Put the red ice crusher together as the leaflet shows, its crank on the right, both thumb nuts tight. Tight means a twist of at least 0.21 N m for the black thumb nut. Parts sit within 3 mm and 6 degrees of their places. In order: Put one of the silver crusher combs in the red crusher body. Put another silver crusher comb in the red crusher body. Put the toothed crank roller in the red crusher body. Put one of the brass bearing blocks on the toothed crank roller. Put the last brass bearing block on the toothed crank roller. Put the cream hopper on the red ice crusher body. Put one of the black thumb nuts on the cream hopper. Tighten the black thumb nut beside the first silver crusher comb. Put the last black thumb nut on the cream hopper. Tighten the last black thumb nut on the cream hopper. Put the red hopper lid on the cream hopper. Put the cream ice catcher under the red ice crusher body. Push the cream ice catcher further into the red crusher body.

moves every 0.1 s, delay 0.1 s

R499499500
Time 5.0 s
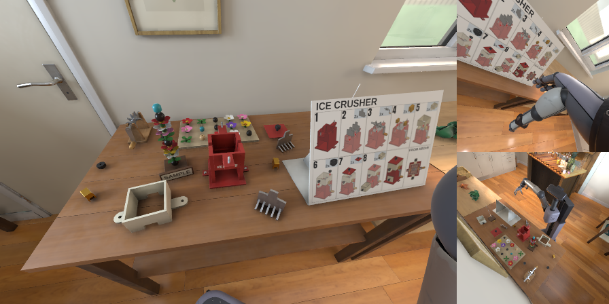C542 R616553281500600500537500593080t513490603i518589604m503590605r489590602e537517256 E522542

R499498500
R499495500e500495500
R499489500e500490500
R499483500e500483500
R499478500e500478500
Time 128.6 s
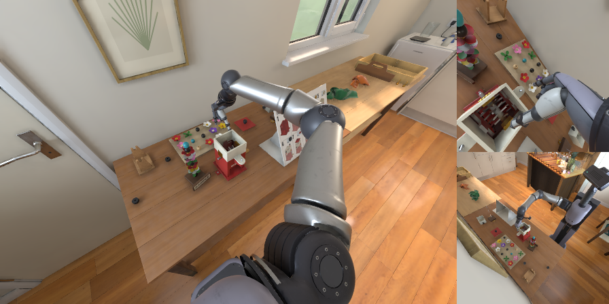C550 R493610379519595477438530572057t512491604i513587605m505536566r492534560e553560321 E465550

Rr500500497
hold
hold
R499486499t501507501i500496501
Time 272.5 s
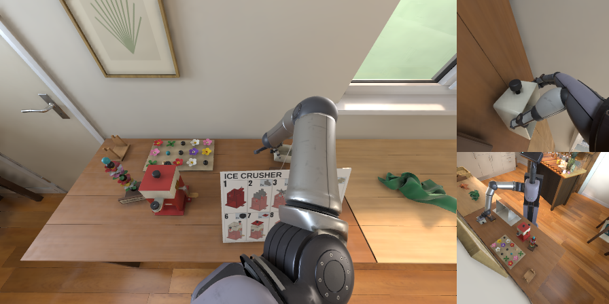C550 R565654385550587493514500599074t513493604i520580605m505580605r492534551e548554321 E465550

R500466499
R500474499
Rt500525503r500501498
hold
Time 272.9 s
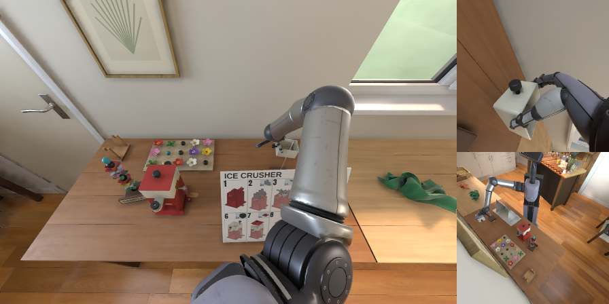C550 R565645385549587493514500599075t513493604i520580605m505580605r491534549e549547319 E465550

hold
hold
R494487499500499500500m500487499r500501499
R486476498500497500500
R470467496500492500500
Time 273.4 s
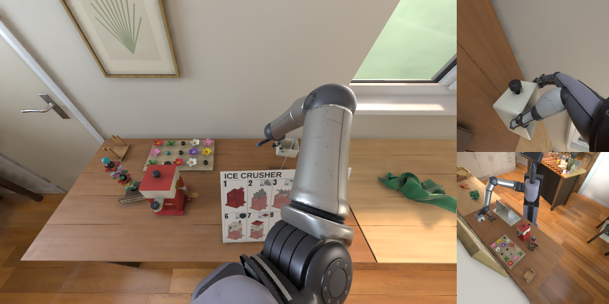C550 R564642385549587493513500599075t513493604i520580605m505580605r491536547e549545317 E465550

R454465494500487500500
R443466494500484500500
R437466494500482500500e484474487
R436467493500482500500e484476488
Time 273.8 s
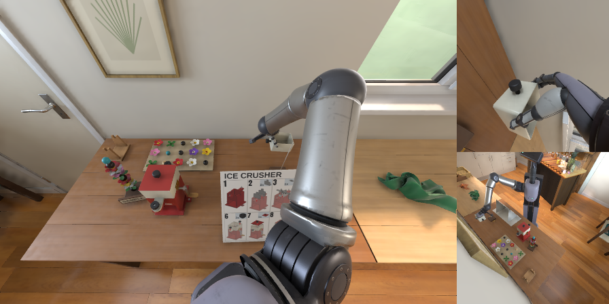C550 R548631384550587501497500600075t513492604i520580605m505580605r491536547e544535313 E465550

R435467493500482500500e483478487
R435467493500482500500e481479488
R435468493500482500500e481482488
R435467493500482500500
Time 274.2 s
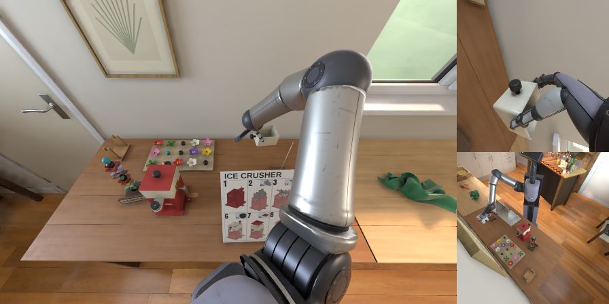C550 R526620383549587512477500597075t513492604i520580605m505580605r491536547e538528309 E465550

R435468493500482500500t499525503
R436467493500482500500
R436468493500482500500
R436468493500482500500e485491492
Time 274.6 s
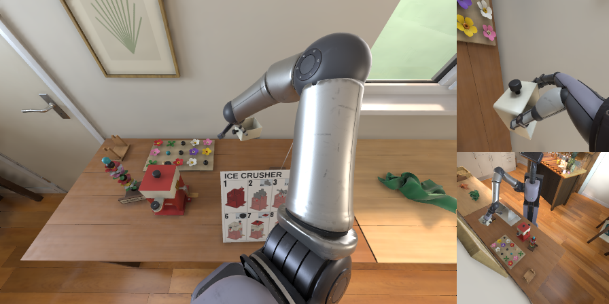C550 R508611381546587520460500592075t512493604i520580605m505580605r491536547e532523305 E465550

R435468494500482500500e487494494
R436467494500482500500
R436467494500481500500
R436467493500481500500
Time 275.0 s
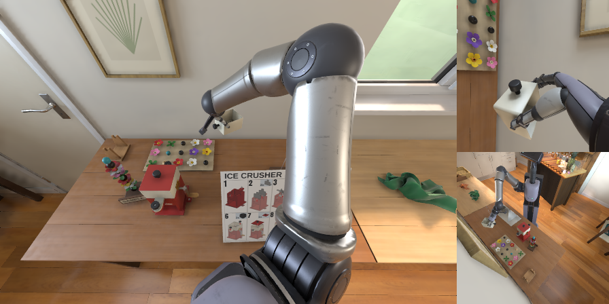C550 R487601380541587529442500581075t512493604i520580605m505580605r491536547e527522304 E465550

R438469493500482500500
R446472494500485501500
R456477495500488501500
R472485496500492501500
